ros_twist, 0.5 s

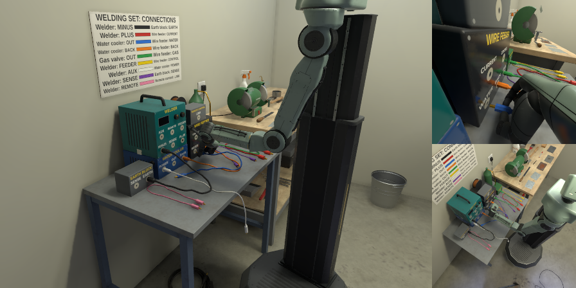R 85 -592 829, 10 -45 -89, -98 -19 -1, 4, tips 20 39 128, 24 69 131, 8 54 75, -14 52 67. Base. Camera 1125 482 1480, -68 -63 -37, -68 73 0

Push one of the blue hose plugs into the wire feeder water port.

twist: {linear: {x: 0.001, y: -0.006, z: 0.002}, angular: {x: -0.04, y: -0.01, z: -0.07}}
gripper: {position: 0.000}
thumb: {thumb_x: 0.000, thumb_y: 0.000, thumb_z: 0.000}
index: {index_x: 0.000, index_y: 0.000, index_z: 0.000}
middle: {middle_x: 0.000, middle_y: 0.000, middle_z: 0.000}
ring: {ring_x: 0.000, ring_y: 0.000, ring_z: 0.000}
cmd_vel: {linear: {x: 0.000, y: 0.000}, angular: {z: 0.000}}
